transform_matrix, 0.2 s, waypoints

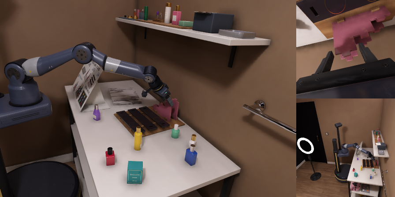R 661 -513 133, 60 -13 -79, 20 98 0, 69. Base. Camera -179 -1192 605, 65 65 -40, 73 -69 7
matrix: -0.775 0.203 0.599 0.661 0.159 0.979 -0.125 -0.513 -0.612 -0.002 -0.791 0.133; gripper: 0.069
base: 0.000 0.000 0.000

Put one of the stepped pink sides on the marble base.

matrix: -0.772 0.204 0.601 0.675 0.159 0.979 -0.128 -0.516 -0.615 -0.003 -0.789 0.115
